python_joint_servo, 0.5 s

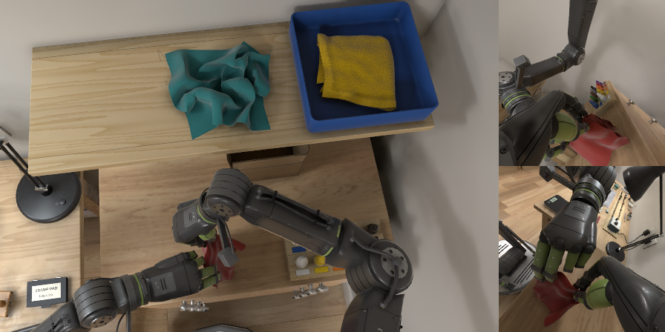R joints 66 35 -63 98 89 -85 -26, 437 -95 136, -11 -20 -97, 7 98 -21, 1, tips 15 35 126, 24 50 126, 6 53 125, -10 43 56, -22 42 51. L joints 38 28 -56 118 68 -45 -31, 369 -87 137, 21 -50 -84, 5 86 -50, 4, tips 15 -41 125, 23 -66 125, 8 -54 128, -10 -43 56, -22 -42 51. Torso joints 470. Base. Camera 277 -144 1044, 31 -8 -95, -22 -98 1
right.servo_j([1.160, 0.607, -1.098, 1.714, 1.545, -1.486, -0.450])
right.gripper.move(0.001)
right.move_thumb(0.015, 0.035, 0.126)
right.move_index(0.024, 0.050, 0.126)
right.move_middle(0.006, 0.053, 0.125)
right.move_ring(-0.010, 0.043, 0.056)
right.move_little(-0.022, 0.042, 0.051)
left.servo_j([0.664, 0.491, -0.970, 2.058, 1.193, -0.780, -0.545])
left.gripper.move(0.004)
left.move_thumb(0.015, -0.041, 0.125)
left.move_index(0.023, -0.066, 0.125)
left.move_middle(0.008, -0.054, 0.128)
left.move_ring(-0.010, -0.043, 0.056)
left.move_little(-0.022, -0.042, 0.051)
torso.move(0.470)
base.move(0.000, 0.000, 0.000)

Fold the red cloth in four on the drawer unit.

right.servo_j([1.149, 0.504, -1.134, 1.644, 1.485, -1.451, -0.429])
right.gripper.move(0.000)
right.move_thumb(0.016, 0.050, 0.121)
right.move_index(0.022, 0.045, 0.124)
right.move_middle(0.005, 0.049, 0.124)
right.move_little(-0.021, 0.041, 0.051)
left.servo_j([0.624, 0.600, -0.948, 2.044, 1.345, -0.730, -0.709])
left.gripper.move(0.000)
left.move_thumb(0.016, -0.051, 0.122)
left.move_middle(0.006, -0.045, 0.123)
left.move_ring(-0.010, -0.044, 0.055)
